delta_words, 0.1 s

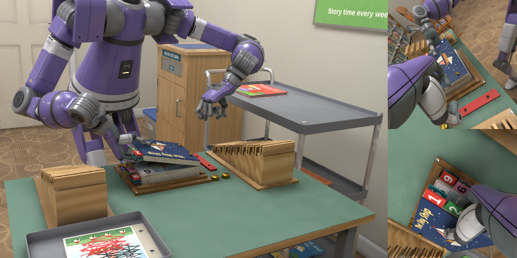R -125 440 1129, 92 16 37, -14 99 -8, 18, tips 15 32 124, 21 65 125, 4 65 125, -12 63 122. L 76 386 1270, 0 100 1, 89 -1 45, 20, tips 16 -22 106, 17 -71 108, 6 -44 75, -10 -40 66. Base. Camera 538, 1 31 95, 100 -4 0

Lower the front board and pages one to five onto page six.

R right 1 near 1 tipleft 2 open 9t500494500i500504500m500504500r500506499 Lt500500500i500500500m500500500r500500501
